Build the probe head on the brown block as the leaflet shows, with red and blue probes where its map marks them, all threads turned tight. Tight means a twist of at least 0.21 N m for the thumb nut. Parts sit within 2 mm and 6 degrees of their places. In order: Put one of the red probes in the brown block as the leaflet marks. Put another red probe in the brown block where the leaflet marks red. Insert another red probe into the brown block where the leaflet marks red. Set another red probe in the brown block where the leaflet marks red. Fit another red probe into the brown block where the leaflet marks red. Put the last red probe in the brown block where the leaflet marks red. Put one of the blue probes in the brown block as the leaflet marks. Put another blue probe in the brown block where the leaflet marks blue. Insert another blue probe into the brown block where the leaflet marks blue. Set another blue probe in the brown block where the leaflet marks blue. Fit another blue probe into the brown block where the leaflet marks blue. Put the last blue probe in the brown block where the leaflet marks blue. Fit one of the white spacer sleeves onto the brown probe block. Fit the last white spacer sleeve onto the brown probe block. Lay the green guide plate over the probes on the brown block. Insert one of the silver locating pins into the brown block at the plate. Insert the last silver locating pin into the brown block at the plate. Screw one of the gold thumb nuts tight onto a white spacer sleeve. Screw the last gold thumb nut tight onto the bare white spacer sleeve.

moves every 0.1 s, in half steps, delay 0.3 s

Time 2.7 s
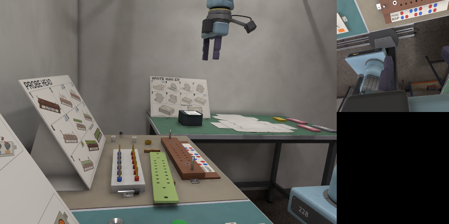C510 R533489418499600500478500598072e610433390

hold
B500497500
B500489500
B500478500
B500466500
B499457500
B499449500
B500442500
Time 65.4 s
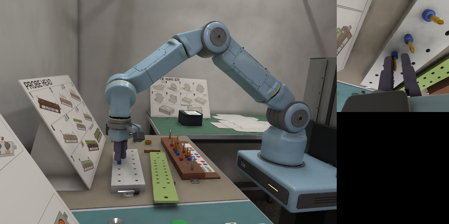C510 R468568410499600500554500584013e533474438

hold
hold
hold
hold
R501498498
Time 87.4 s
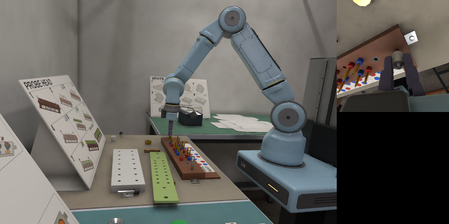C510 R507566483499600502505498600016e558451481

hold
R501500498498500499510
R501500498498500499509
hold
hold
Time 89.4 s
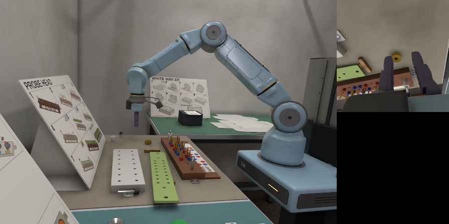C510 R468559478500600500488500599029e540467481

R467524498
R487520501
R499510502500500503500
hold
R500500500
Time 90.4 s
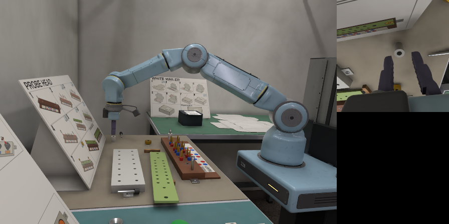C510 R449568476499600500479500598029e525487478

R500524503
R499514502
hold
hold
R500500500500500500471
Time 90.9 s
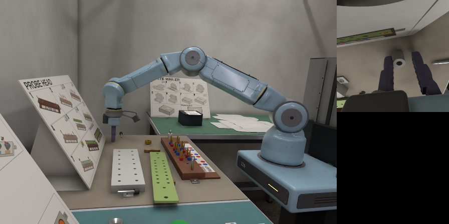C510 R448574476499600500479500598029e524490479

hold
hold
hold
hold
hold
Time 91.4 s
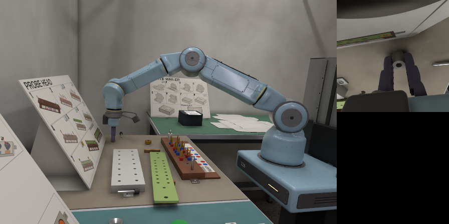C510 R448574476499600500479500598017e524491479

hold
hold
R500492500e503498507
R505482496
R526476477500496500500
R550474455500490500500
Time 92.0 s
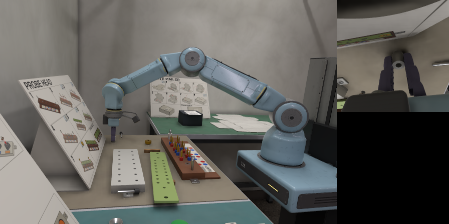C510 R448574476499600500479500598017e524491479

R569474436502486501500
R578478430503484500500
R583480427501484498500
R584480425501484498500
R581482426500482500500
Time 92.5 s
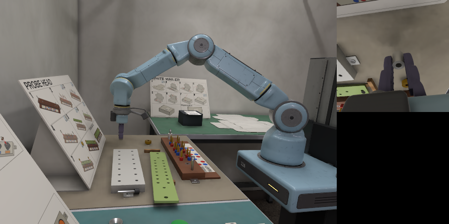C510 R460568466498600501472499596017e530479477

R582484424502482501500
R584482425502484501500
R584482425501484498500e542458469
R580482427501482498500e538462471
R580482427502482501500e540464465
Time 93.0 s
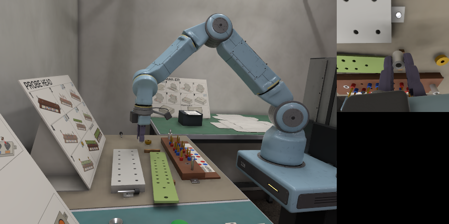C510 R483563445497600502457497590017e542462468

R581482426502484501500
R581484426500484500500
R582484424500484500500
R580486427500484500500
R573492434500486500500
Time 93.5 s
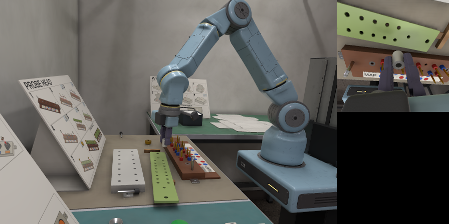C510 R505558425496600503443496582017e553451458

R562498446503488500500
R535504469
R510510490
R499508502498500499500
R500504500
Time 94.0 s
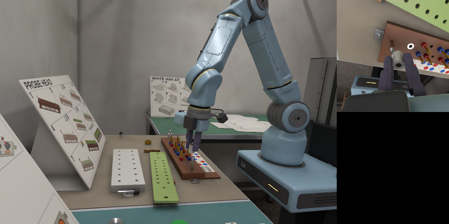C510 R524556407496600503433495574017e563445448

R500500500
hold
hold
hold
R500506500
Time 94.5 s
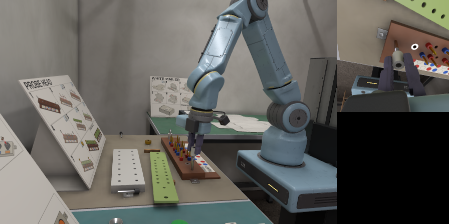C510 R525557407496600503433495574017e562446447

R501514498
R501520498
R501520498
R501522498
R501524498498500499500
R500526500495500496500
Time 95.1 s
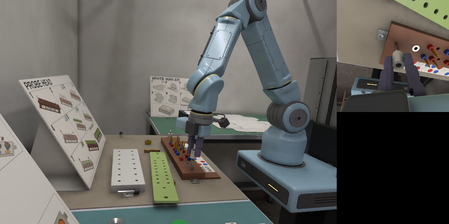C510 R525560407496600503433495574017e561447446

R500526500495500496500
R499524502497500498500
R497518500497500498500
R499512502
hold
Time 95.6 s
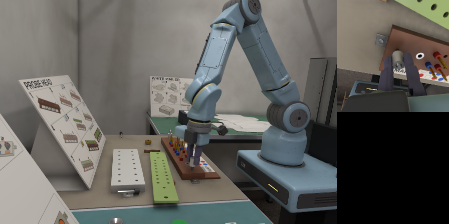C510 R525566407498600501433498574017e556450445

R500500500
hold
R500500500500500500510
R500500500500500500508
hold
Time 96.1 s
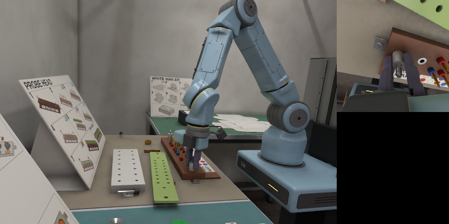C510 R525569407499600499433500574017e554451445

hold
R500496500
R501472498
R500446497500496500500
R488446499500480500500
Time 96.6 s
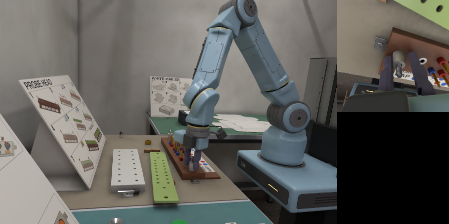C510 R525569407499600499433500574025e554451445

R474462501499462502500
R463486503499442502500
R458506504497428500540e459526537
R449526505497422500500e441542537
R448538507497424500500
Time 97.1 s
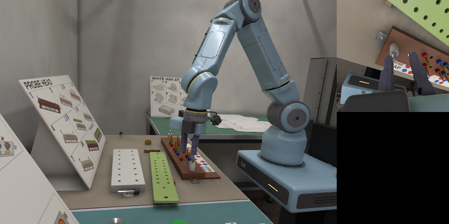C510 R521558407498600499419499559025e558448450

R458544504499436502500
R468542504499452502500
R483530503500472500500
R494518501
R500508500
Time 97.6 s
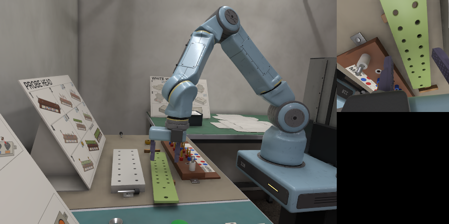C510 R509567408499600497400499498065e545458458

hold
hold
hold
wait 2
R503508500
R503518500498500499500
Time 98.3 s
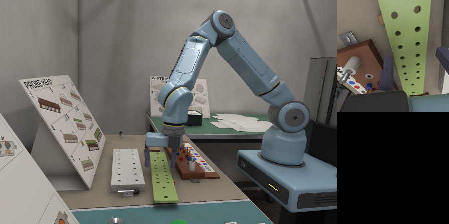C510 R507570409500600497401499490065e541462458

R500522500
R499518502
R500510500
R500504500
hold
R500500500500500500460
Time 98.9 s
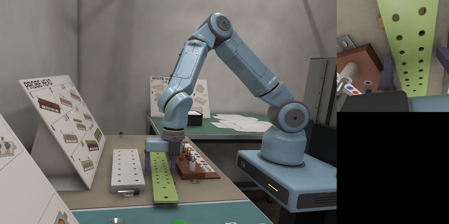C510 R508574409500600496401500490065e539464458

R500500500500500500460
R500500500500500500460
R500500500500500500460
R500500500500500500490
R500500500500500500490
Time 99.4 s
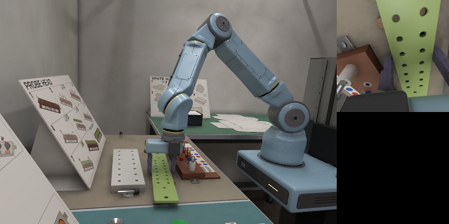C510 R508575409500600496401500490056e539464458

R500500500499500502490
hold
R500500500500500500500
hold
hold
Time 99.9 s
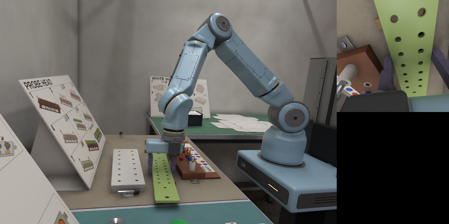C510 R508575409500600496401499490056e539464458

R500480500
R501460506
R511440533500498500500
R523434564500496500500
R532442585502494501500
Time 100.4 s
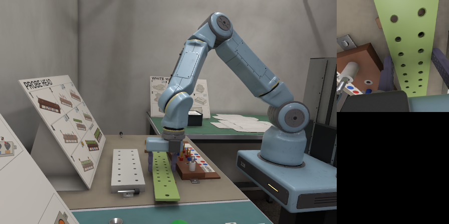C510 R508572409500600496401500489056e539463458

R536458597503492500500
R538478604503492500500
R538494604503492500500e553476556
R535504592503492500500e541486549
R528508577
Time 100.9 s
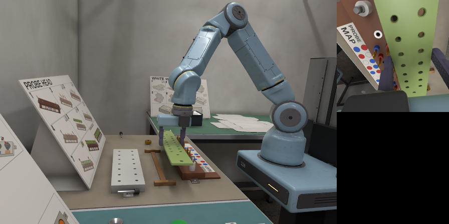C510 R515558429500600497401499484056e555451470

R517508545502498501500
R505506516
hold
hold
hold
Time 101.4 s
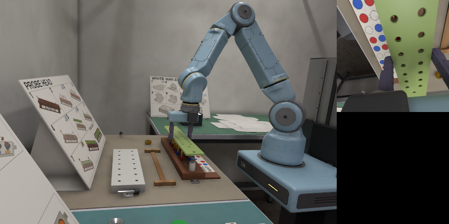C510 R522560448499600499402499479056e565447482

R498502499
R497504500
R499510502
R500514500
R501518498
R501518498
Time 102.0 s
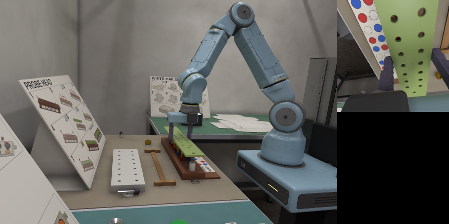C510 R522560448500600499402499479056e564447481

R501512498
R501504498
R502504501
R500506503
R499506502
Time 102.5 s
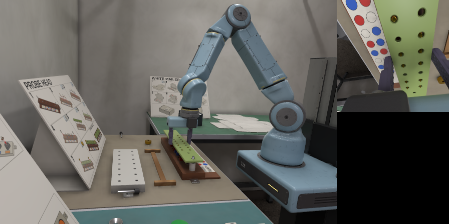C510 R522564448499600499402499480056e561449481

R497508500
R500510500
R500512500
hold
hold
R500504500
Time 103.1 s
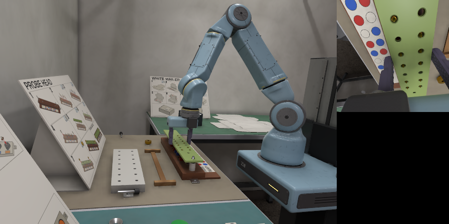C510 R522564448498600499402498479056e561449481

R500496500
hold
R500500500
hold
R503502500
R502502501
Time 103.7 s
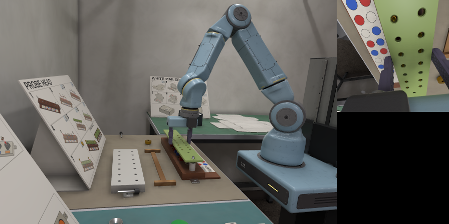C510 R522564448499600499402499479056e561449481

R500504503
R499504502
R497506500
R498506499
R500504500
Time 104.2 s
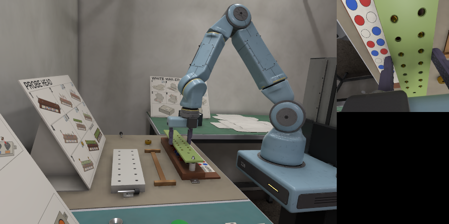C510 R522564448499600499402499480056e561449481

hold
hold
R500500500
hold
R500502500500500500510
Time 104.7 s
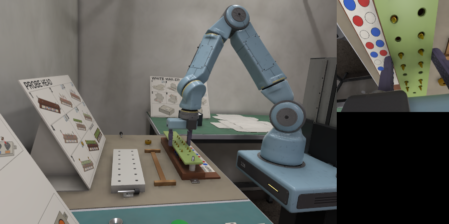C510 R522566448499600499402499479056e560450481

R500502500500500500509
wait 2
R500496500
R503480500
R501464496
R490464473504498501500
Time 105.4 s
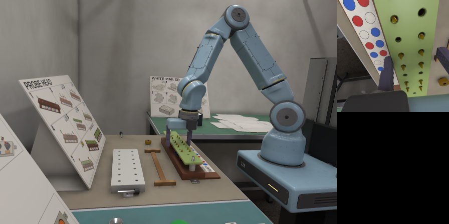C510 R522566448499600499402499479065e560450481

R476474448508496503460
R463486421510494507460
R457494407512494511460
R452504399515494511465
R452510399515492511500
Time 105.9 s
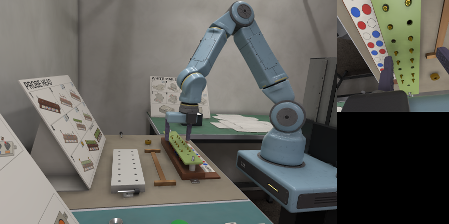C510 R520559442498600501402499478064e562447477

R450514399512492511500
R453514402512494511500e452542426
R453514402512494511500e456546421
R451516400512492511500
R450518399512492511500
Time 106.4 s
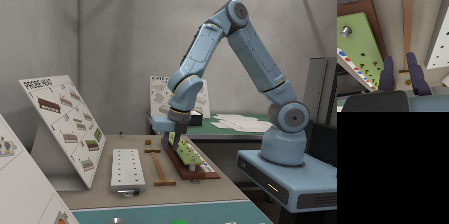C510 R507560416489599513405493471021e550453456

R453520404512492511500
R458520415510494510500
R467518434509496509500
R479516465
R492514487500498503500
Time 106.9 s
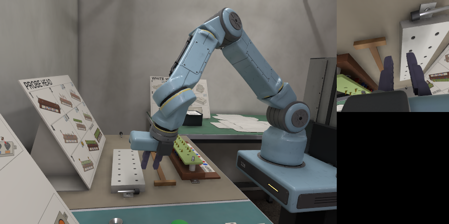C510 R494564389478595523408487464021e540467433

R497508500
hold
hold
hold
hold
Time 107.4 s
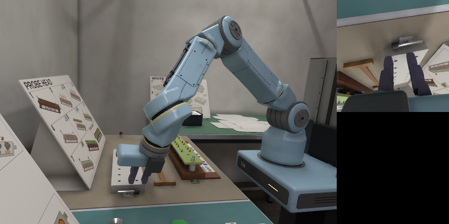C510 R489568379474593526409485461021e538474423

R498512499
R497526498500500497500
R497530498
R497526498
R498516499
hold
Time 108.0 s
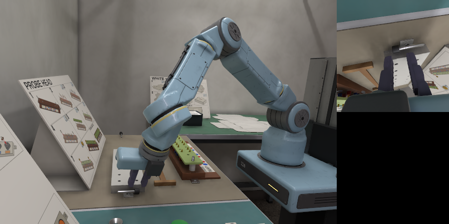C510 R489571379474593526409486461021e537476423

hold
R500500500500500500479
hold
hold
hold
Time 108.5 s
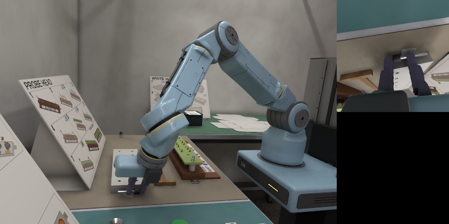C510 R488575379475593526409486461021e536478422

hold
hold
hold
hold
R500480500
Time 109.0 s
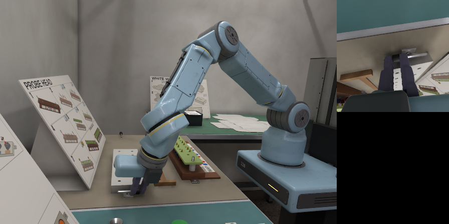C510 R488575379475593526409486461011e536478422

R504460501501500498500
R522460504504500495500
R541476505507500487500e509484509
R561494507509500481500
R572508510509502477500
R570518509509500477500
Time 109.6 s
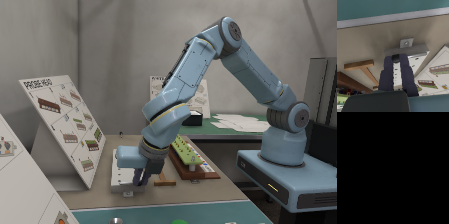C510 R490568380476593527409488461011e538474423

R554522507507500483500
R531522505504500491500
R510520500
R500514500
R498510499
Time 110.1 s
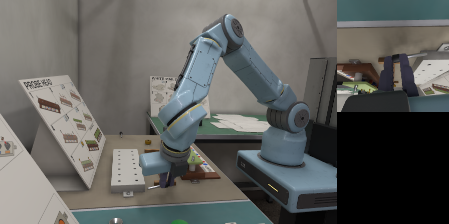C510 R507571382493594534408507461011e539473423

hold
hold
hold
R500500500500500500510
R500500500500500500509
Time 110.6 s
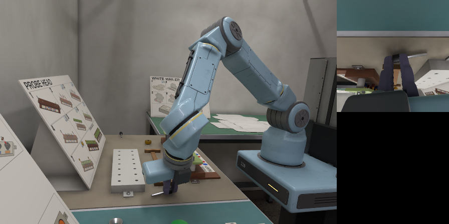C510 R508574382494594534408509461011e538475422

hold
hold
R500498500
R500486500
R500476500498504499500
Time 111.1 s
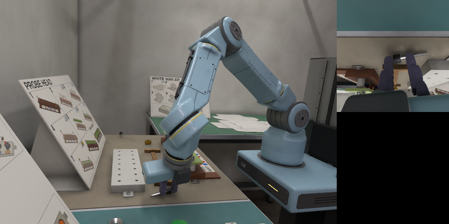C510 R508574382494594534408509461020e538475422

R502474501494516498500
R503480500488530499500
R504488498483544500500
R504492495478554499500
R502492497476558500500e490492545
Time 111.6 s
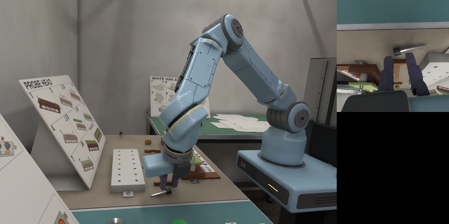C510 R508570382497594533406508466020e539473424

R504494495476558502505e493488544
R502496497478558506500
R501498496479558509500
R500498497479558512500
R498498499481558513500
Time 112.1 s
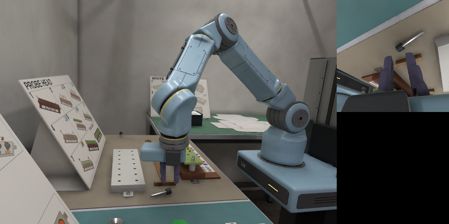C510 R509567381507599512401506513020e537470434

R498498499482558514500
R497498498484558515500
R497500498486560519500
R497502500489558522500
R497504500491550519500
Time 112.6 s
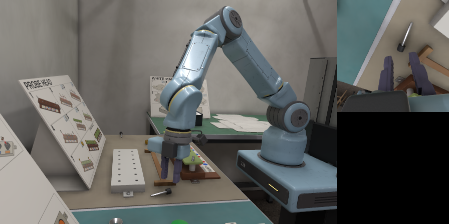C510 R509567380497600491421503562025e542463438

R496506502495538514500
R498512503498520506500
R500514500
R499510502
hold
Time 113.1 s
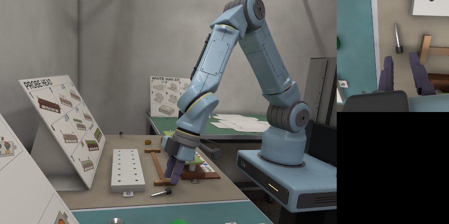C510 R508568380475596488459501591025e554456426

hold
R499516502
R499528502500498503500
R500530503
R500522503500498500500
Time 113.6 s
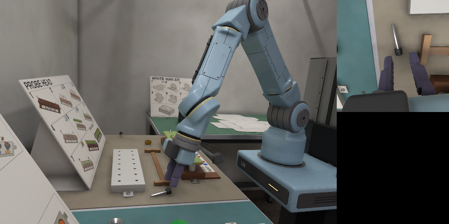C510 R508570380474596489461501592025e554457424

R499514502
hold
hold
R500500500500500500475
hold
